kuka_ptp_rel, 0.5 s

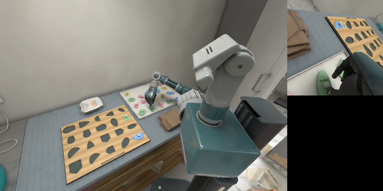R joints -40 50 58 99 99 -102 -82, 238 -492 54, -2 -1 -100, 42 91 -1, 10, tips 15 29 124, 16 64 125, 7 43 73, -10 40 65, -21 39 59. Torso joints 651. Base. Camera 246 315 735, 6 -80 -60, -100 -9 2

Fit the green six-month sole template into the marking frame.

PTP_REL {A1 0.70, A2 -1.14, A3 -3.12, A4 -1.63, A5 -1.50, A6 1.91, A7 -2.54}
GRIP(4.5)
SET_thumb({thumb_x -0.6, thumb_y 1.2, thumb_z 0.0})
SET_index({index_x -0.5, index_y -1.2, index_z -0.1})
SET_middle({middle_x -0.4, middle_y 0.9, middle_z 1.5})
SET_ring({ring_x 0.1, ring_y 1.1, ring_z 1.0})
SET_little({little_x 0.1, little_y 0.1, little_z 0.5})
